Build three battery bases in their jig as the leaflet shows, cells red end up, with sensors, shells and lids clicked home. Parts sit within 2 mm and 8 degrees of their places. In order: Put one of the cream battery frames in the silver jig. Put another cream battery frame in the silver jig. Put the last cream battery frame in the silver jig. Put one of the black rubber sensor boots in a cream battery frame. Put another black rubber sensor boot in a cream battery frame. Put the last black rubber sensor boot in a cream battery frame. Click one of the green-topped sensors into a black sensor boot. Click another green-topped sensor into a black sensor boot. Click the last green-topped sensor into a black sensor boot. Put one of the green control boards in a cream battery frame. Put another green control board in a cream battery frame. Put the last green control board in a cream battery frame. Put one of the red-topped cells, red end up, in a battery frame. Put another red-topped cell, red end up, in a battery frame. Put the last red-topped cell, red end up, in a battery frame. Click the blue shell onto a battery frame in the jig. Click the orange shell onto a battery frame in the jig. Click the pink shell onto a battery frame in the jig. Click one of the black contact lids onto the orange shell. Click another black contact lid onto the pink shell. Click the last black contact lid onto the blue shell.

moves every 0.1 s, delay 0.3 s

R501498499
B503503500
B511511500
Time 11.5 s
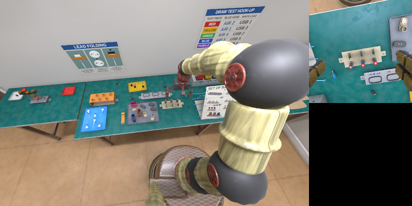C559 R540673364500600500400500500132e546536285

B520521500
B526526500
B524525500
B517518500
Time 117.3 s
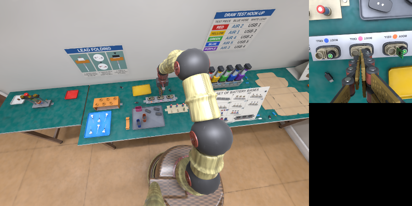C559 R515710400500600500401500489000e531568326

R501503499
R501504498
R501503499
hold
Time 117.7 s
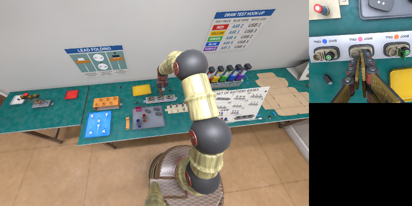C559 R515713400500600500401500489000e531569327

R501500499
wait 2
R501500499500500500510
R501500499500500500506
hold
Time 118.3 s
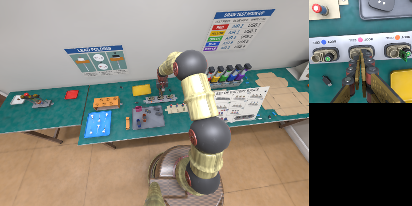C559 R515714400500600500401500489000e531570328

hold
hold
hold
hold
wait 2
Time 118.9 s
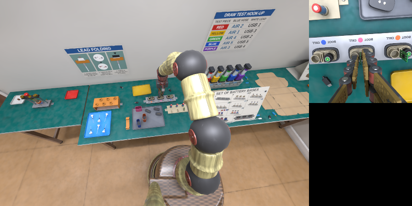C559 R515714400501600499401500489012e531570328

hold
R502488499
R505478497
R518475489
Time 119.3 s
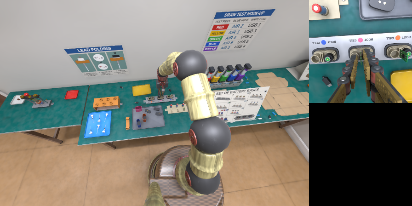C559 R515714400500600500401500489012e531570328

R533482479
R544490473
R548495472
R548499471500499500500
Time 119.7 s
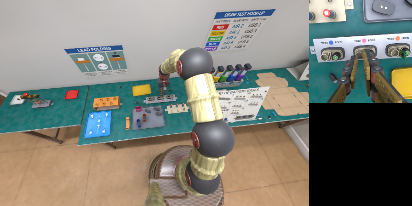C559 R522707396500600500401500489012e536563322

R548499471
R548499470
R548498470
R546499472
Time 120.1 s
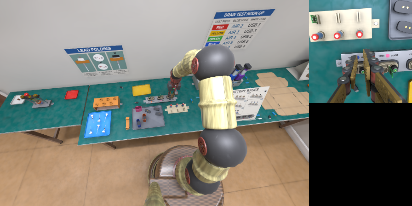C559 R540706385499600500401499488012e545557315

R543500474
R534504480
R525509485
R513512491
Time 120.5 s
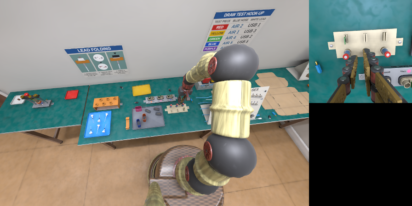C559 R559706374499600501401499488012e554554310

R505512496
Re500505513
R500501499
hold
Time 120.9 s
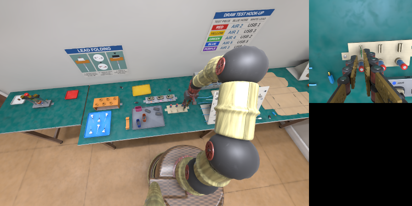C559 R565711370500600500401500488012e557555310

R500499499
hold
R499502500500499500500
R499506500
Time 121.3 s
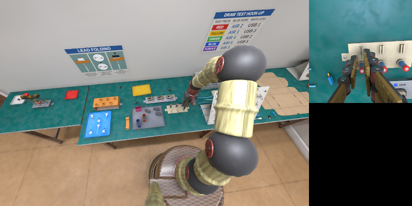C559 R565711370500600500401500488012e557555311

R499514499
R500520499
R500517499
R501508499
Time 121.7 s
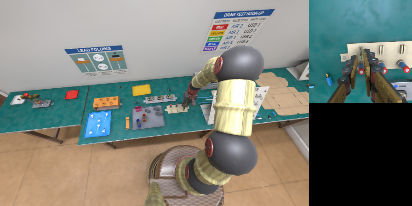C559 R565714370500600500401500487012e557557314

R501501499
hold
hold
R500498499500500500488
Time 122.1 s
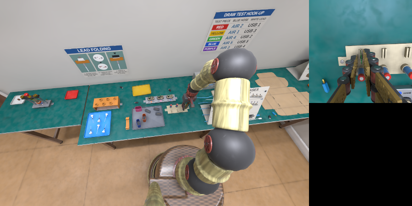C559 R565720370500600500401500487012e558560316

hold
hold
hold
hold
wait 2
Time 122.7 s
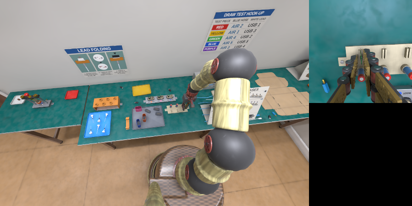C559 R565720370500600500401500487011e558560316

hold
hold
hold
hold
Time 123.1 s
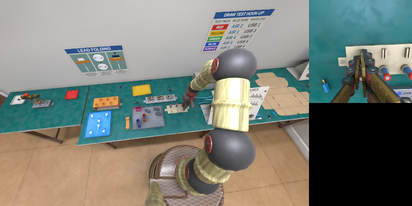C559 R565720370500600500401500487001e558560316

hold
R500487499
R500474500
R496459505
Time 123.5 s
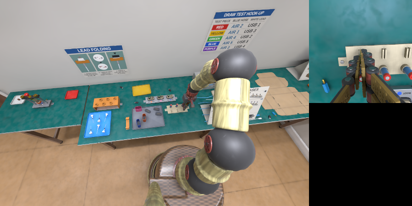C559 R565720370500600500401500487000e558560316

R490455510
R479462524
R469476537
R462490544
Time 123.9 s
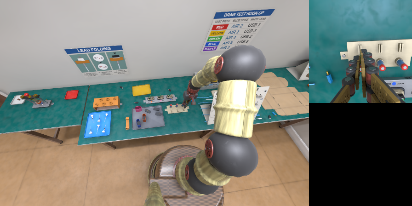C559 R563706372500600501401500487000e556553309

R461497545
R463499543
R466501538
R474508530
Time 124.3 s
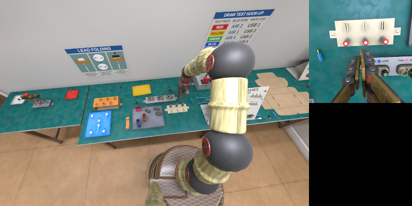C559 R549700388501600499401501487000e549556315

R482516520
R492518510
R499515503
R502508499
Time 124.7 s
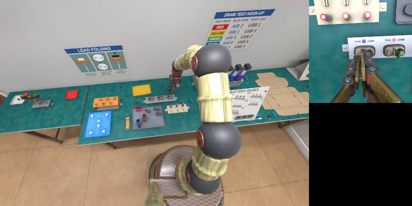C559 R538704401501600499401501487000e543563324

hold
hold
hold
R500500499500501500500
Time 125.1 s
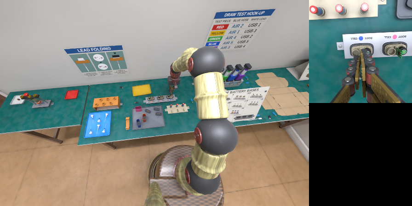C559 R537708402500600500401500487000e543566326

R499502499
R499504499
R500506499
R501506499
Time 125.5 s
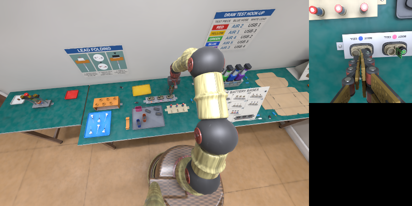C559 R537709402500600500401500488000e543566327

R501505499
R501504499
R501504498
R501504498
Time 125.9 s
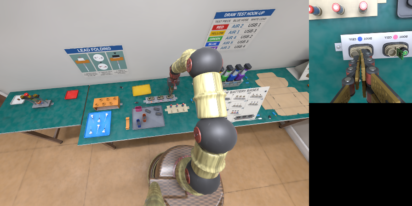C559 R536712402500600500401500488000e543568328

R501503499
R501501499
hold
hold
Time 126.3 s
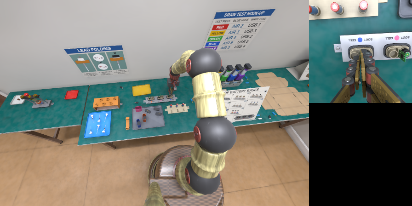C559 R536714402500600500401500488000e542569329

R501499499500500500510
R501499499500500500506
hold
hold
hold
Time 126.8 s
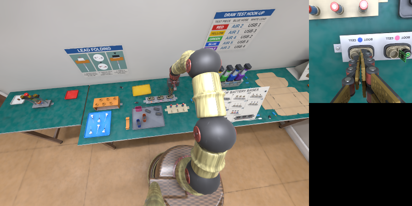C559 R536714402500600500401500488002e542569329

R501498499
hold
hold
R501489499500500500516
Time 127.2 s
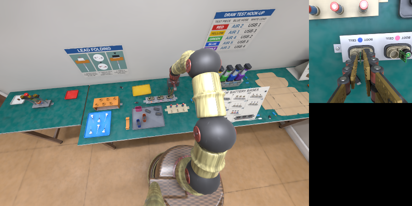C559 R536714402500600500401500488012e542569329

R501479498500503500500
R501476491501516501500
R502482482500531501500
R502489479500540500500
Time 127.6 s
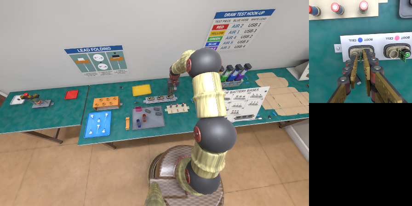C559 R536710402500600500401500490012e543567327

R502494480499541500500
R501499481499541500500
R502499482500541500500
R502498482500542500500
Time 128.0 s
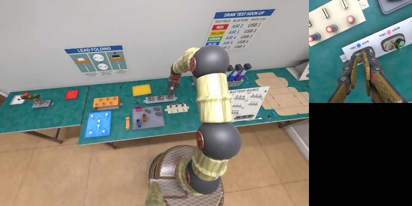C559 R537706395500600500408500538012e543561322

R502498481500542501500
R502498482500541501500
R502499481500541500500
R502499480500541500500
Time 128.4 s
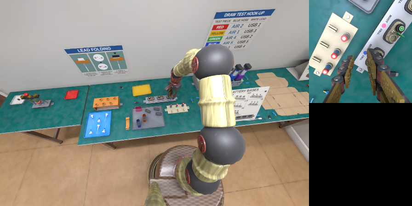C559 R537706388500600500445500584028e543558318

R502500479499540500500
R502504481499535501500
R502508485500528500500
R501512490500516500500
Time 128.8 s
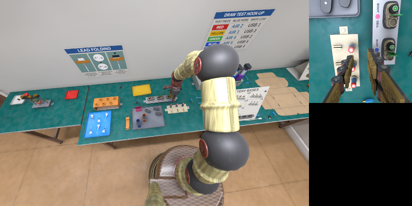C559 R538706380500600500500500600028e543556314

R501510496500506500500
R501506499
hold
hold
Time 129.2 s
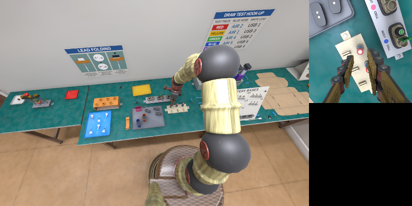C559 R538711376500600500526500596028e543557314

hold
hold
R501502499
R501506498
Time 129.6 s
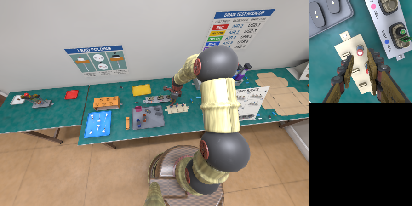C559 R538711376500600500526500596028e543557315

R502512498
R501515499
R501516499
R501513498
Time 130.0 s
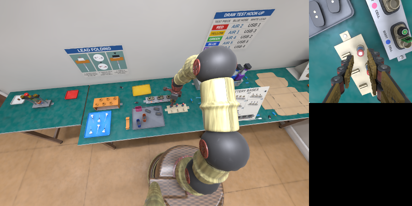C559 R538714376500600500526500597028e543559316

R501508498
R501503499
hold
R501499499
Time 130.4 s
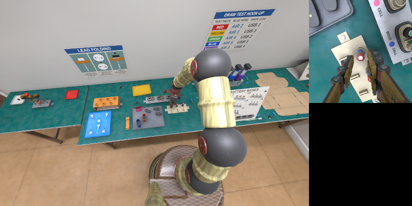C559 R538720376500600500526500597028e543563319

R501499499500500500480
hold
hold
hold
hold
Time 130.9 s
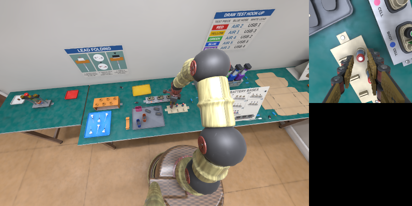C559 R538721376500600500526500597028e543563320

hold
hold
hold
hold
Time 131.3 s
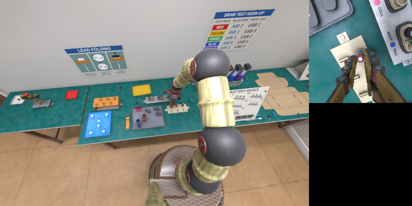C559 R538721376500600500526500597015e543563320

hold
hold
hold
R501488499
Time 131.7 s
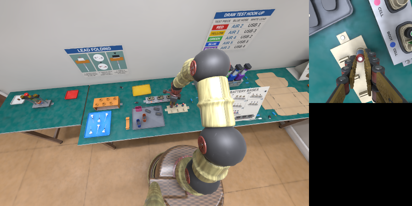C559 R538721376500600500526500597015e543563320

R500476500
R499462500
R495456501
R483458509
R469467516
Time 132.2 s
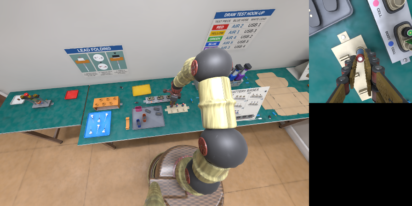C559 R538715376500600500526500597015e543558315

R458481521
R453490524500501501500
R452496524
R453497523
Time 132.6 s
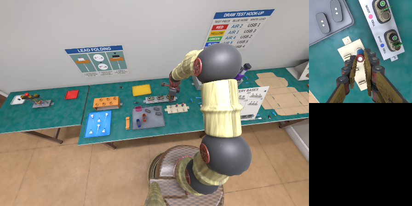C559 R529700381501600500526500596015e538554312

R456498521
R460499519
R468504515
R477508511
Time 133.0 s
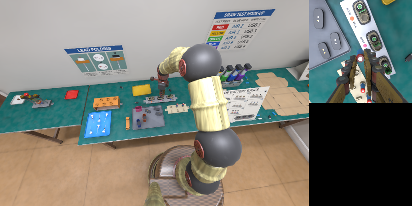C559 R508699392501600500527500596015e529559317

R489511506
R498511501
hold
R501501498
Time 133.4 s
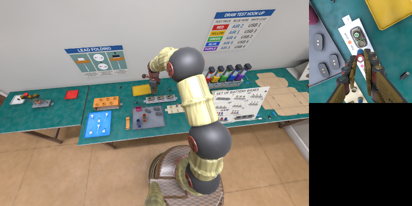C559 R498701397500600500527500596015e524564321

hold
hold
R501499499
R502501499
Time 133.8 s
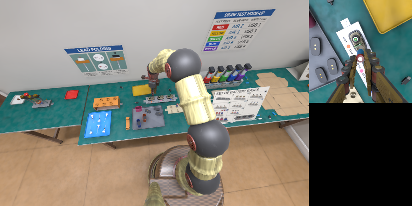C559 R497704397500600500527500596015e524565322

R502506499
R502511499
R501513499
R501512499
